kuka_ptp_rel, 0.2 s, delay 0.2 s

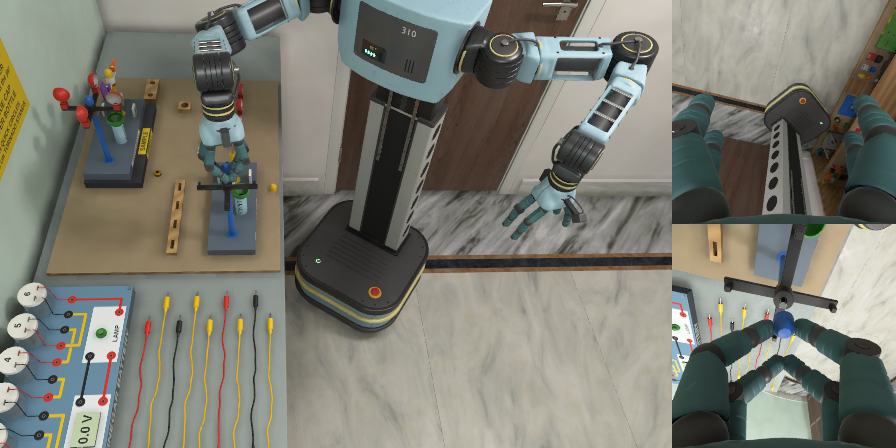R joints 78 26 -56 76 -108 102 83, 581 -126 276, 13 16 -98, -77 64 0, 13, tips 18 -14 130, 19 15 130, -19 5 130, -19 -6 130. L joints 74 124 -79 131 -85 82 -33, 251 470 194, 0 0 -100, 77 -64 0, 112, tips 19 66 131, 19 -66 131, -19 -66 131, -19 66 131. Torso joints 774. Base. Camera 1180 408 1139, -56 -26 -79, -51 85 8

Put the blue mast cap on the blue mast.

R: PTP_REL {A1 -1.45, A2 0.57, A3 -0.03, A4 0.32, A5 0.02, A6 -1.27, A7 -0.32}
R: GRIP(0.0)
